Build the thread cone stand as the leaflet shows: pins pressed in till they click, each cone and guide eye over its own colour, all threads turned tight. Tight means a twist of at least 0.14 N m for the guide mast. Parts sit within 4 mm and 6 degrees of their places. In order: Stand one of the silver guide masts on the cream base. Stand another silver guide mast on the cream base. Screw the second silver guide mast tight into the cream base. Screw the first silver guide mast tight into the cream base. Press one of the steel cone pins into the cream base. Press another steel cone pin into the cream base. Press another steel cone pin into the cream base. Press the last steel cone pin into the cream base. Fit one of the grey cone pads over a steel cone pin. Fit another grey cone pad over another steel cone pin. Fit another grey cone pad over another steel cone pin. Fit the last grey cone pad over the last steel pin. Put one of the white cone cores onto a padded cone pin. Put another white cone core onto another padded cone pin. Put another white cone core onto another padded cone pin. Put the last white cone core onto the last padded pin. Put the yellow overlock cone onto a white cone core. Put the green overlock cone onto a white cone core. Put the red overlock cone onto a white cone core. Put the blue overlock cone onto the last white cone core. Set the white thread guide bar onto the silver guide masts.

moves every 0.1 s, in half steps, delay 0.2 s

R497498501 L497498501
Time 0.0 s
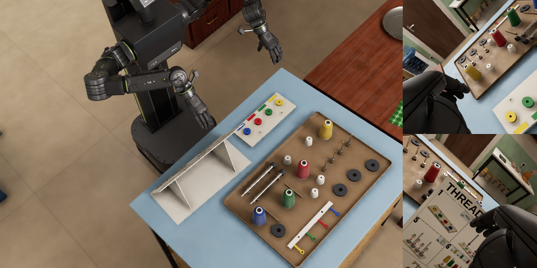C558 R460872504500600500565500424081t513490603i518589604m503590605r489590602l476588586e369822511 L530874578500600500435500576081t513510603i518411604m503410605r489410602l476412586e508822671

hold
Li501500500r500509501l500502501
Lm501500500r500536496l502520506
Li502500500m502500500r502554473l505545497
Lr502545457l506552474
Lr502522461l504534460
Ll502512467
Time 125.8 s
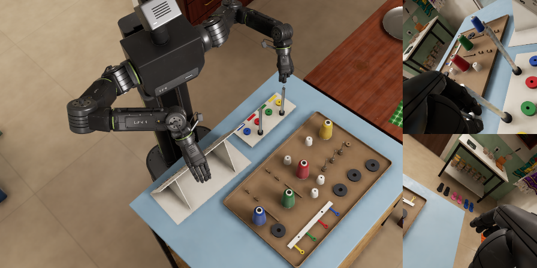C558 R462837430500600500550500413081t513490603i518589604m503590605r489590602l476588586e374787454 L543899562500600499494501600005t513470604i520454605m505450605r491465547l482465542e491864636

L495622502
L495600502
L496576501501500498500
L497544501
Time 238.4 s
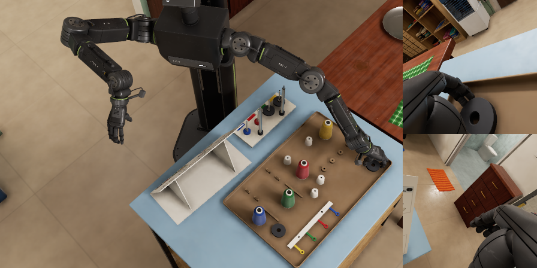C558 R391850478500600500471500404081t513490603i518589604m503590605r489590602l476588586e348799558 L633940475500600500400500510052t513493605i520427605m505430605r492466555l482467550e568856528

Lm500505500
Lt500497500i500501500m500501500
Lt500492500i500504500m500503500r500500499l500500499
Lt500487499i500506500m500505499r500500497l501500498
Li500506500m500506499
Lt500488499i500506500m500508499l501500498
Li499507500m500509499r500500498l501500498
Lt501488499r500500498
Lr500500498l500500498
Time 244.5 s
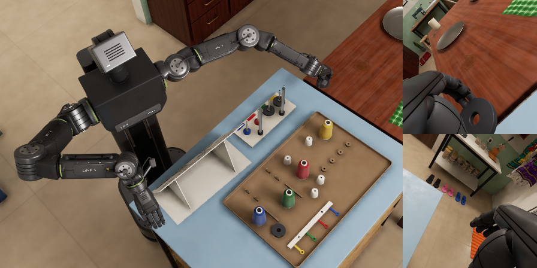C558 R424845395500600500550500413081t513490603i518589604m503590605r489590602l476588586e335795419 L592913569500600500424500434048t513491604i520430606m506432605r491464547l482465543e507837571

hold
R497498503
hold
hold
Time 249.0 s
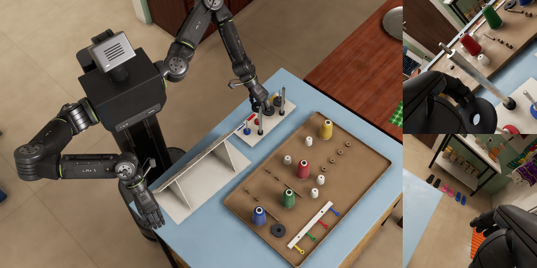C558 R423845395500600500550500413081t513490603i518589604m503590605r489590602l476588586e336795419 L517911538500600500432500573048t514491604i520430605m505432605r491464547l482465543e473818603

L498584499
L496572501t499487499
L496554501
L496540501
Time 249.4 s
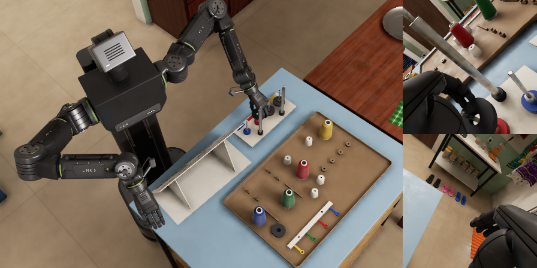C558 R424845395500600500550500413081t513490603i518589604m503590605r489590602l476588586e336795419 L517925537500600500432500573048t514491604i520430605m505432605r491464547l482465543e475832603

L497530501
L498524499
L498516499
hold
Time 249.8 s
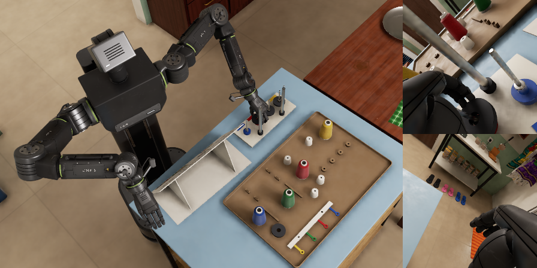C558 R423845395500600500550500413081t513490603i518589604m503590605r489590602l476588586e336795419 L517933537500600500432500573048t513491604i520430605m505432605r491464547l482465543e476838603

hold
hold
Lt500490500i500504500m501505499
Lt500497500i500501500m500502500
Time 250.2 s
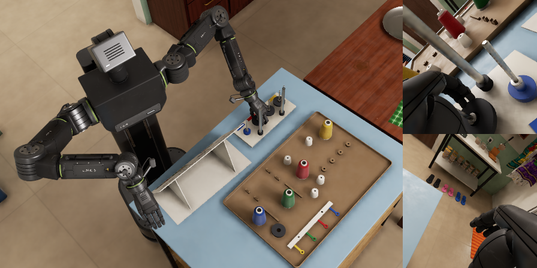C558 R423845395500600500550500413081t513490603i518589604m503590605r489590602l476588586e336795419 L517934537500600500432500573048t513491604i520430605m505432605r491464547l482465543e476839603

Lt500501500i500499500m500499500
Lt500501500i500498500m499499500
Lt500502500i500498500m500498500
Lt500502500i500497500m500498500
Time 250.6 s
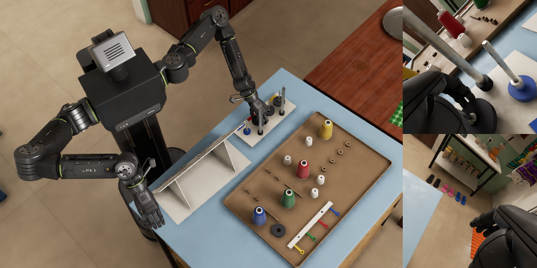C558 R423845395500600500550500413081t513490603i518589604m503590605r489590602l476588586e336795419 L517934537500600500432500573051t513493605i520429605m505431605r491464547l482465543e476839603

Lt500505500i500494500m500494500r500501501l500500501
Lt500508500i500492500m500490500r500500503
Lr500502505l500502504
Lt500504500r500501503l500501503
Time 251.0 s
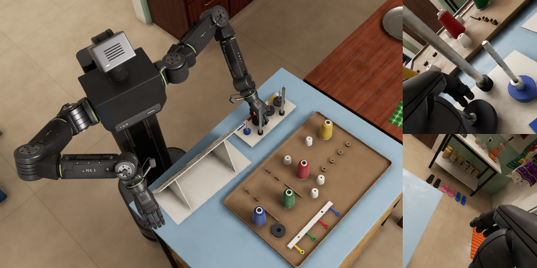C558 R423845395500600500550500413081t513490603i518589604m503590605r489590602l476588586e336795419 L517934537500600500432500573061t513498605i520423605m505425605r491465548l481465543e476839603

Lr501502504l501502505
hold
Ll501501503
Lr500500502
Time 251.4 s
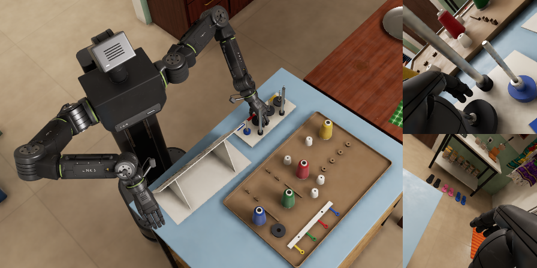C558 R423845395500600500550500413081t513490603i518589604m503590605r489590602l476588586e336795419 L517934537500600500432500573070t513502605i520420605m505420605r492467553l482467548e476839603

Lm501500500
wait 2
R497494501 L497494501
R497482501e500484500 L497482501e497486503
R497468501e500468500 L497468501e497472501
R497460501e500458500 L499460502e497464501
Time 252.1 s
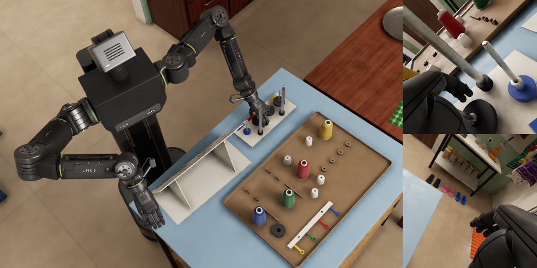C558 R423845395500600500550500413081t513490603i518589604m503590605r489590602l476588586e336795419 L517934537500600500432500573070t513502605i520420605m506420605r492467555l482468550e476839603

R496466501e501464498 L499466502e500468500
L497480501
R497492501
R497498501
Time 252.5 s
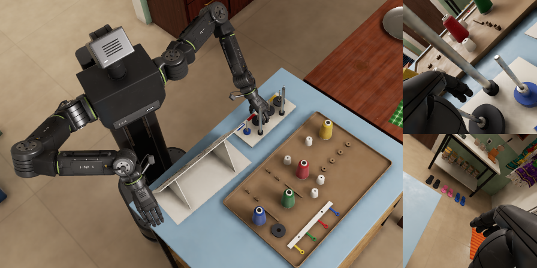C558 R423839395500600500550500413081t513490603i518589604m503590605r489590602l476588586e336788419 L517928537500600500432500573070t513502605i520420605m506420605r492467555l482468550e475833603

hold
hold
L497468503
L495438502
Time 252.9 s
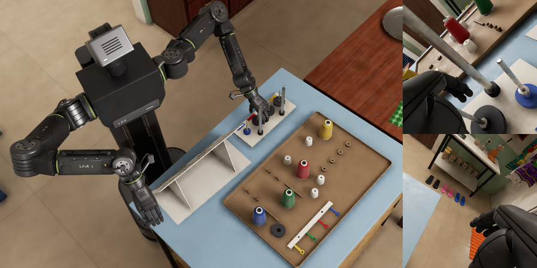C558 R423839395500600500550500413081t513490603i518589604m503590605r489590602l476588586e336788419 L517928537500600500432500573070t513502605i520420605m506420605r492467555l482468550e475833603

L495406502
L495386502
L497374501
L497368501
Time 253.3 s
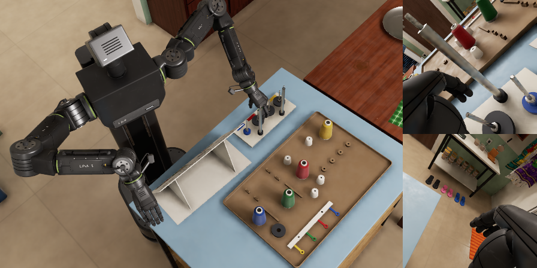C558 R424839395500600500550500413081t513490603i518589604m503590605r489590602l476588586e336788419 L517917538500600500432500573069t513502605i520420605m506420605r492467555l482468550e474825604

L499368497
L498370489
L501376468
L501388445
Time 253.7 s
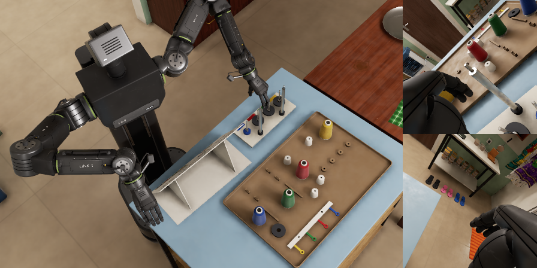C558 R423839395500600500550500413081t513490603i518589604m503590605r489590602l476588586e336788419 L517891538500600500432500573069t513502605i520420605m506420605r492467555l482468550e470796599

L504414414
L505446393
L507478381
L507502381
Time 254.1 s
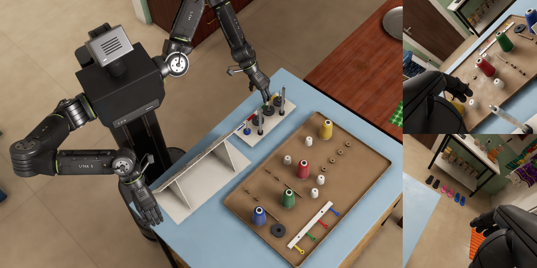C558 R423839395500600500549500413081t513490603i518589604m503590605r489590602l476588586e336788419 L518876525500600501432499573069t513502605i520420605m506420605r492467555l482468550e472781588

L507514392
L505516410
L503510444
L500504472
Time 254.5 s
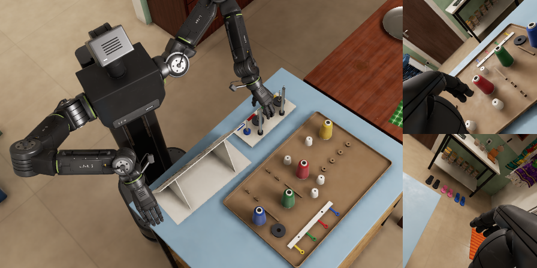C558 R424839395500600500550500413081t513490603i518589604m503590605r489590602l476588586e335788419 L519877506500600501432499573070t513502605i520420605m506420605r492467555l482468550e487793584

hold
hold
L497498501498500499500
hold
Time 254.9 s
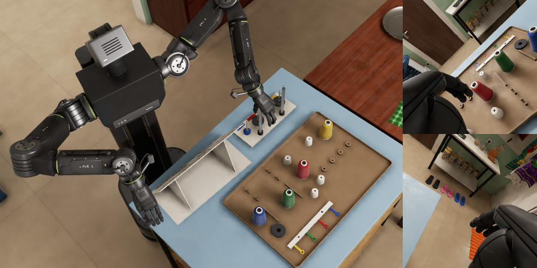C558 R423839395500600500550500413081t513490603i518589604m503590605r489590602l476588586e335788419 L520878502500600500432500573070t513502605i520420605m506420605r492467555l482468550e490796583

hold
hold
L500502500499498502500
L506512496496494505500e511522500
L514526486490488511500e523552502
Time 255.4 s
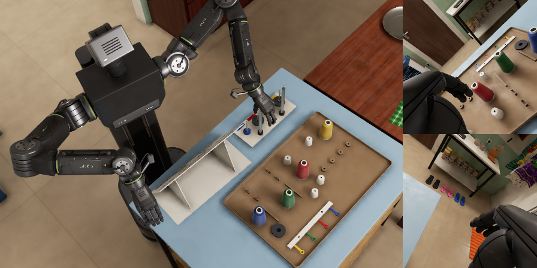C558 R423839395500600500550500413081t513490603i518589604m503590605r489590602l476588586e335788419 L520878502500600500432500573070t513502605i520420605m506420605r492467555l482468550e490796583

L521546471486484516500e536584500
L522564451484482522500e550610484
L517582425484484526500e562624465
L506590396486488527500e570632432
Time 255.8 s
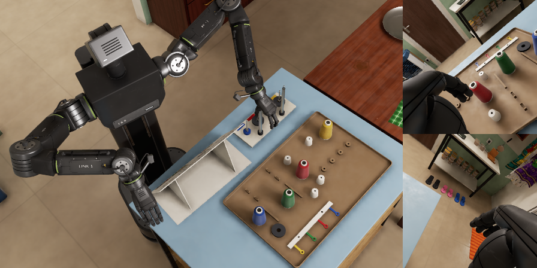C558 R423838395500600500550500413081t513490603i518589604m503590605r489590602l476588586e335788419 L522883499493600493427499568070t513502605i520420605m506420605r492467555l482468550e496808583

L494590366491496524500e572624396
L482580344498502516500e568610365
L476558332506508507500e561572339
L477534330511512493500e548532322
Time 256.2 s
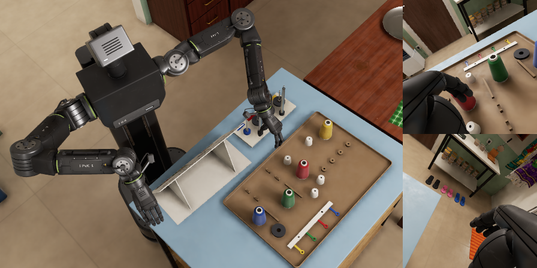C558 R424839395500600500550500413081t513490603i518589604m503590605r489590602l476588586e335788419 L524897483479597486423493564070t513502605i520420605m506420605r492467555l482468550e505825574

L489504338513514481500e534492321
L502478356513514471500e517464332
L512458379512512466500e503450356
L520450405509508465500e491446384
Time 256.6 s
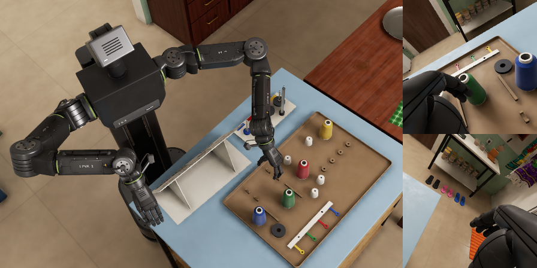C558 R424839395500600500549500413081t513490603i518589604m503590605r489590602l476588586e335788419 L521905451479598494428489569070t513502605i520420605m506420605r492467555l482468550e515832538

L520452433507504470500e488450415
L515464459503502480500
L508478479
hold
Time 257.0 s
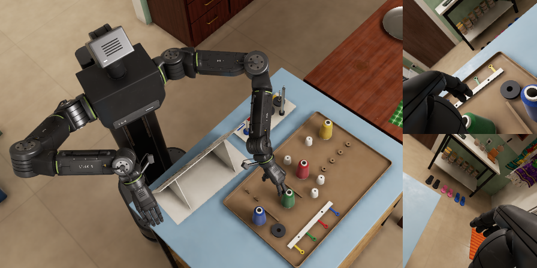C558 R423839395500600500550500413081t513490603i518589604m503590605r489590602l476588586e335788419 L525898435497600500430498572070t513502605i520420605m506420605r492467555l482468550e513824522

hold
hold
L497500501501500498500
L497500497
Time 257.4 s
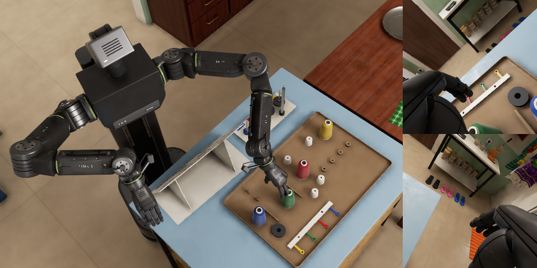C558 R423839395500600500550500413081t513490603i518589604m503590605r489590602l476588586e335788419 L526896434499600500430500572070t513502605i520420605m506420605r492467555l482468550e513823521

L499506478
L502514454
L506528426
L506544408
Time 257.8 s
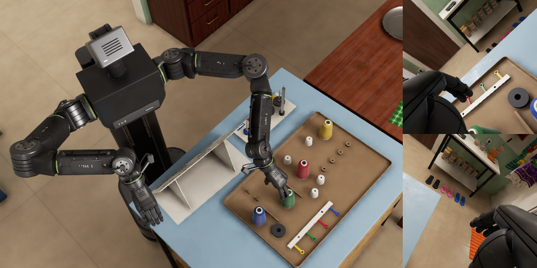C558 R423838395500600500549500413081t513490603i518589604m503590605r489590602l476588586e335788419 L526898430500600501430500572070t513502605i520420605m506420605r492467555l482468550e512824517

L505564406e454546394
L503582416e445558399
L501592439
L500596460496498499500
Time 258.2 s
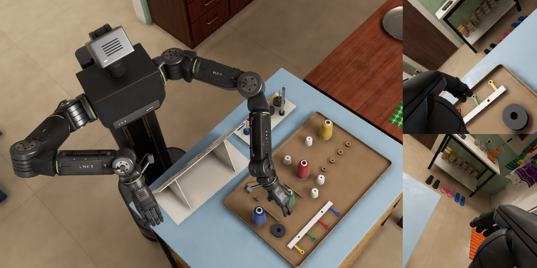C558 R423839395500600500549500413081t513490603i518589604m503590605r489590602l476588586e335788419 L527908414499600501430499572070t513502605i520420605m506420605r492467555l482468550e506831500

L499586478
L500570489
L499542497
hold
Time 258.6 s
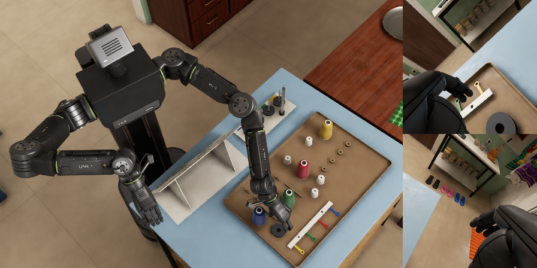C558 R423839395500600500550500413081t513490603i518589604m503590605r489590602l476588586e335788419 L528923409499600500430499571070t513502605i520420605m506420605r492467555l482468550e498843491

hold
hold
hold
hold
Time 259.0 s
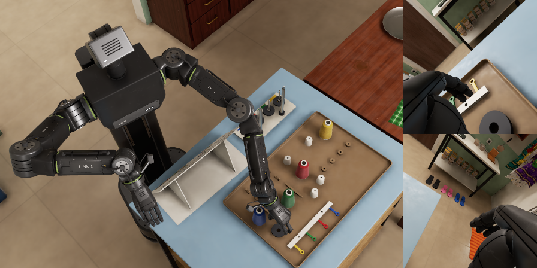C558 R423839395500600500550500413081t513490603i518589604m503590605r489590602l476588586e335788419 L528926408500600500430500571070t513502605i520420605m506420605r492467555l482468550e497845490

L499498504
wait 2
L501516504
L501536504
L501556504
L501562504
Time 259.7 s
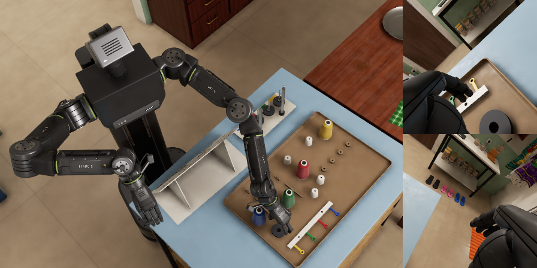C558 R423839395500600500550500413081t513490603i518589604m503590605r489590602l476588586e335788419 L528928409500600500430500571070t513502605i520420605m506420605r492467555l482468550e496847490

L499556504
L499544504
L499526504
hold
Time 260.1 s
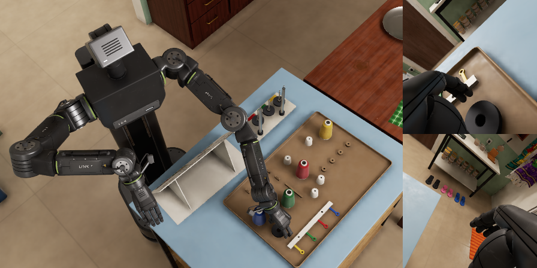C558 R423839395500600500550500413081t513490603i518589604m503590605r489590602l476588586e335788419 L528938409499600500430500571070t513502605i520420605m506420605r492467555l482468550e490856487

hold
hold
hold
Lt500498500i500502500m499503500
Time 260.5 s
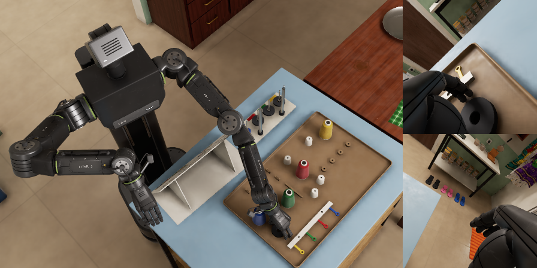C558 R423839395500600500550500413081t513490603i518589604m503590605r489590602l476588586e335788419 L528940409500600500430500571069t513502605i520420605m506420605r492467555l482468550e488858486

Lt500496500i500505500m500505500
Lt500496500
Lt500496500i500505500m500506501
Lt500496500i500505500
Lt500496500i500505500
Lt500496500i500505500
Lt500496500i500505500
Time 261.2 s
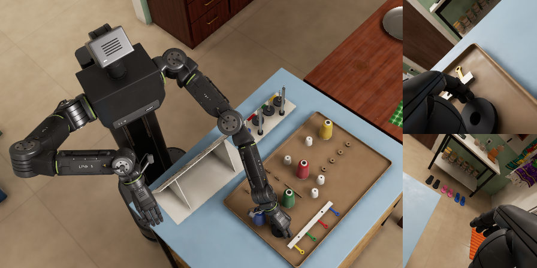C558 R423839395500600500550500413081t513490603i518589604m503590605r489590602l476588586e335788419 L529940409500600500430501571059t513496605i520427605m506422605r492467555l482468550e488858486

Lt500496500i500505500
Lt500496500i500505500
Lt500501500i500499500m500505500
Li500499500
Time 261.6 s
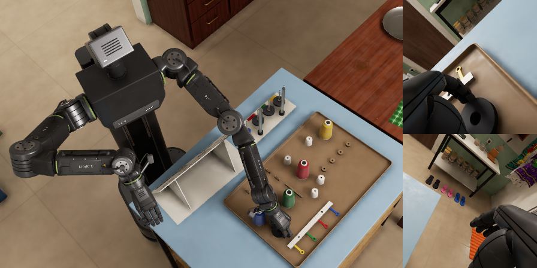C558 R423839395500600500550500413081t513490603i518589604m503590605r489590602l476588586e335788419 L529940409500600499430501571054t513493605i520432605m506423605r492467555l482468550e488858486

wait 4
Lm499505500
hold
hold
Lm500505500
hold
hold
Lm500505500
hold
Lm500505500
Lm500505500
hold
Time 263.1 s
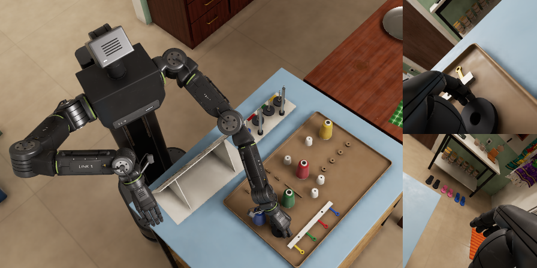C558 R423839395500600500550500413081t513490603i518589604m503590605r489590602l476588586e335788419 L529940409500600500430501571053t513494605i520431605m506428605r492467555l482468550e488858486

Lm500505500
Lm500505500
hold
Lm500505500
Lm500502500
Lt500496500i500502500
Lt500491499i500505499m500505499r500499498l500499499
L496494505t501487499i500507499m500507499r500500497l501500498
L497470503
L499438504t501487499i499508499m500507499r500500498l501500498e544442514
L498400506r500500498l500500498e560414522
L497376508r499500498l500500498
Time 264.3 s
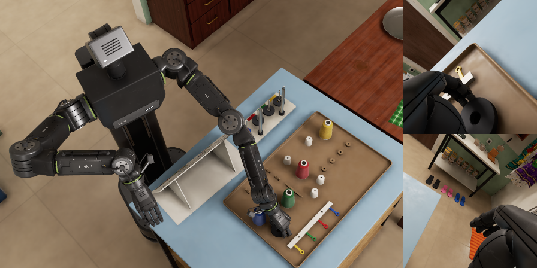C558 R423839395500600500550500413081t513490603i518589604m503590605r489590602l476588586e335788419 L529938409500600500430500571048t513492604i520432605m506430605r492466552l483467548e491854487

L496362505r499500498l500500498
L496356505502502501500
L495356507502504501500i499507500r500499498l500500498e533414531
L495358515502508501500e532418540
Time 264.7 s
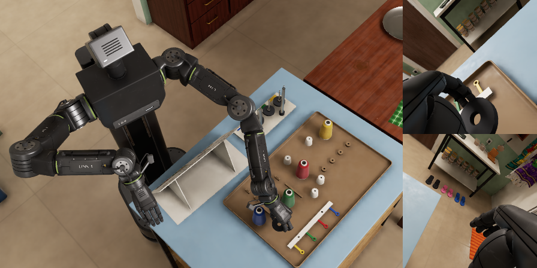C558 R423839395500600500550500413081t513490603i518589604m503590605r489590602l476588586e335788419 L529917409501600499430501571048t513492604i520433605m506431605r492466550l482467546e501837494

L491366537501510503500e534418559
L486380563501514503500
L481412593502516501500r500499499l500499499
L475446616502518501500
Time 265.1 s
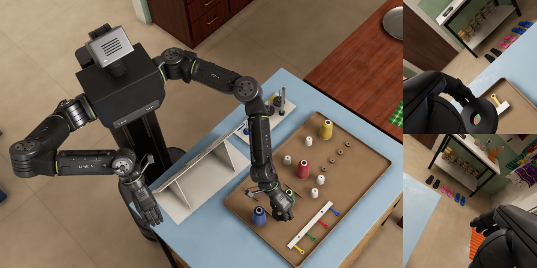C558 R423839395500600500550500413081t513490603i518589604m503590605r489590602l476588586e335788419 L528894412501600500433501574048t513492604i520433605m506431605r492466549l482467544e508823504

L472482630501518503500
L470508636501518503500
L470524636501518503500r500499499l500499500e515518633
L470532636502520501500e504520634
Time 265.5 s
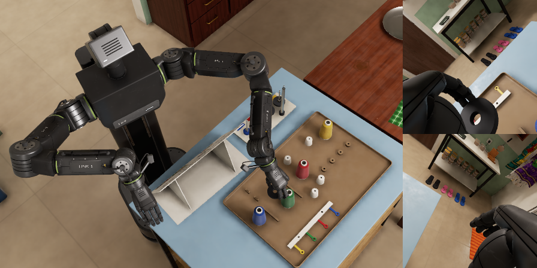C558 R423838395500600500550500413081t513490603i518589604m503590605r489590602l476588586e335788419 L524885432501600500441501581048t513492604i520433605m506431605r492465548l482466543e514820527

L470534636502520501500e494528632
L470536636501520503500e482538636
L470536636501520503500
L470536636501520503500
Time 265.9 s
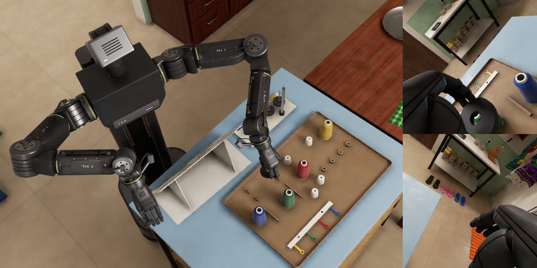C558 R423839395500600500550500413081t513490603i518589604m503590605r489590602l476588586e335788419 L519891455501600500450501587048t513492604i520433605m506431605r492464547l482465543e513825551

L470534636502520501500
L470534636502520501500
L470536636502520501500
L470536634502520501500
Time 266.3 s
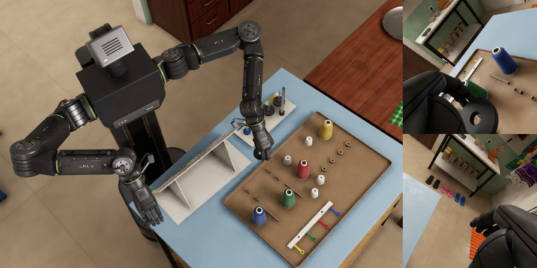C558 R423838395500600500550500413081t513490603i518589604m503590605r489590602l476588586e335788419 L514897478500600499461501592048t513492604i520433605m506431605r492464547l482465543e504832575

L470536634500518500500
L470534634500516500500e404482593
L473532633500516500500e410466578
Re502498501 L474530625502514501500e423454559
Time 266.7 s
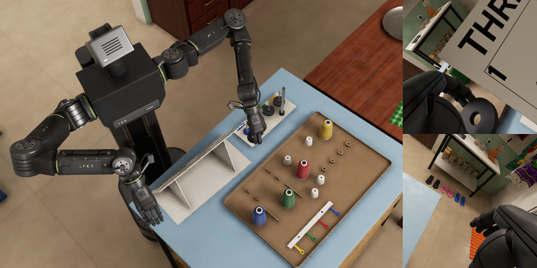C558 R423839395500600500550500413081t513490603i518589604m503590605r489590602l476588586e335788419 L509903501500600499472501596048t513492604i520433605m506431605r492464547l482465543e488832594

L479526605502512501500e444452537
L483520581
L490512550
hold
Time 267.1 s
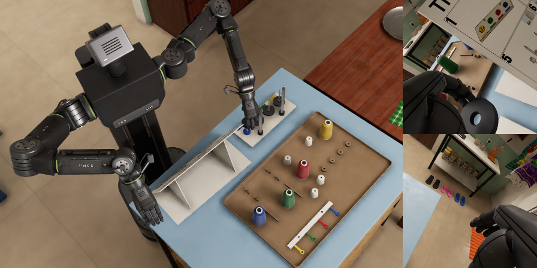C558 R423838395500600500550500413081t513490603i518589604m503590605r489590602l476588586e336788419 L505908521500600499479501598048t513492604i520433605m506431605r492464547l482465543e476824603

hold
hold
hold
hold
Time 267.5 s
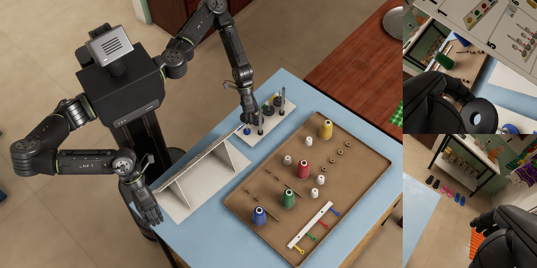C558 R423839395500600500550500413081t513490603i518589604m503590605r489590602l476588586e336788419 L504910526500600500480500598048t513492604i520433605m506431605r492464547l482465543e475823603

hold
L496500501500502500500
hold
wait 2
L498518499
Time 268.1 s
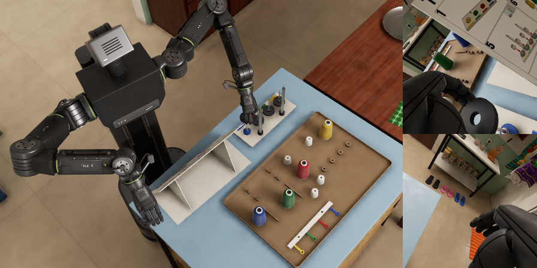C558 R423839395500600500550500413081t513490603i518589604m503590605r489590602l476588586e336788419 L504910526500600500481500598048t513492604i520433605m506431605r492464547l482465543e475823603

L499540497
L499566497
Re500500500 L500582500e536544477
L497582501e528546481
L497572501
